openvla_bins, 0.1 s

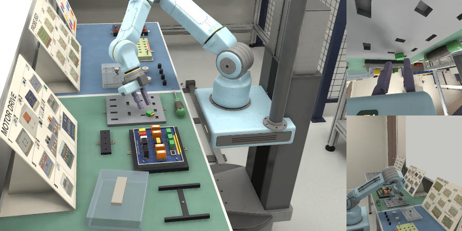R -95 -47 1547, 40 90 14, 66 -39 64, 26. Base. Camera 852, 4 -84 -54

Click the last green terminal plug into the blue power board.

131 133 129 128 128 128 92 128 128 128
